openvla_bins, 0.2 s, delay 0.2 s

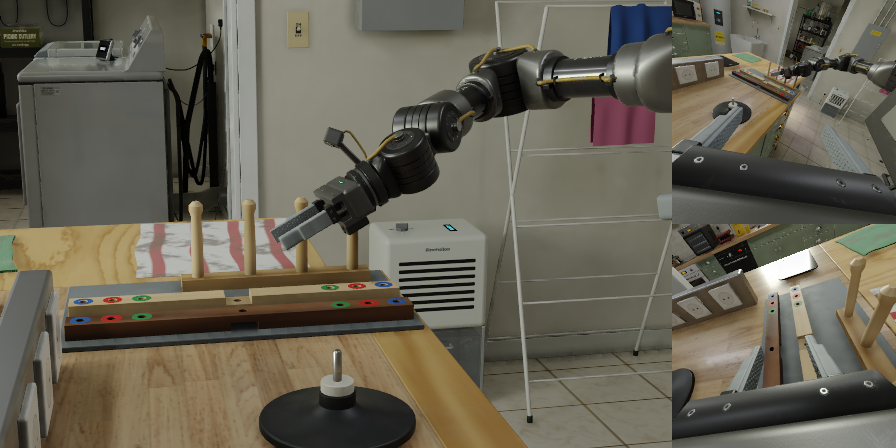R -71 17 1435, -85 52 -14, -24 -13 96, 58. L 333 -25 890, -52 4 85, 84 -17 52, 110. Camera 1389, 0 -97 -24

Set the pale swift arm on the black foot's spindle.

121 142 137 136 132 121 134 128 128 128 128 128 128 255
